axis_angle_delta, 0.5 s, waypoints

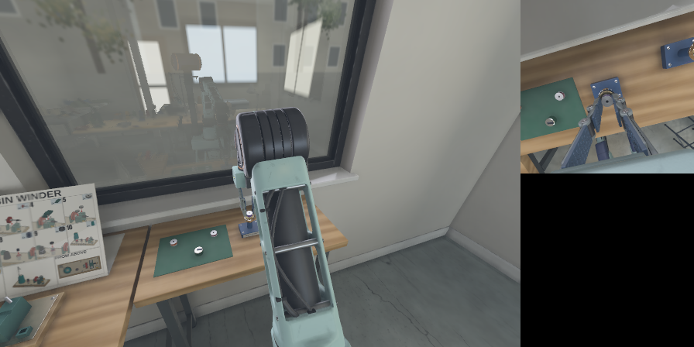R 559 -111 111, -1 -1 -100, -12 -99 1, 24. Base. Camera 3 97 592, 80 -37 -48, -42 -91 0

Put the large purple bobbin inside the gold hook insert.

position: 0.0 0.0 -1.0; gripper: 1.6
base: 0.0 0.0 0.0
